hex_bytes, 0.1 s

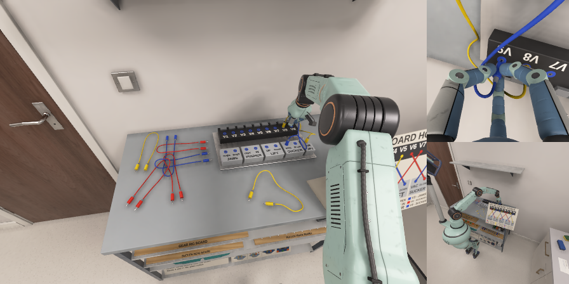R 385 583 675, 13 94 31, -98 8 18, 8, tips 0 -11 147, 10 5 146, -11 8 147. Base. Camera 1523, 0 73 68, 100 0 0

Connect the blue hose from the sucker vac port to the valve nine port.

800800800800800800FFF8008567C579C7CB7B685A7CE7B4800800800
